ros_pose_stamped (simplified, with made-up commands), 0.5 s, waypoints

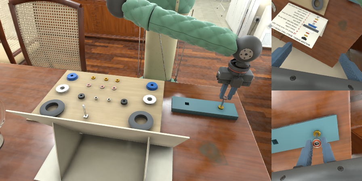R 832 205 91, 0 0 -100, 10 99 0, 21. L 934 76 512, 30 -33 -90, 5 94 -33, 110. Camera 1414 -126 578, -77 -5 -64, -7 100 1
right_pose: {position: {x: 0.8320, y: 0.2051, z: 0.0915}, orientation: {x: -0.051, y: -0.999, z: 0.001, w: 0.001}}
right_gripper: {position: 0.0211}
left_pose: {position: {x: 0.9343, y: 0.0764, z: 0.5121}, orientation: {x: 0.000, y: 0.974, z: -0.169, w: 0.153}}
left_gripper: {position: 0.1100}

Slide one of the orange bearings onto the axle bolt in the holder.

right_pose: {position: {x: 0.8315, y: 0.2048, z: 0.0561}, orientation: {x: -0.045, y: -0.999, z: 0.002, w: 0.001}}
right_gripper: {position: 0.0151}
left_pose: {position: {x: 0.9344, y: 0.0764, z: 0.5121}, orientation: {x: 0.000, y: 0.974, z: -0.168, w: 0.153}}
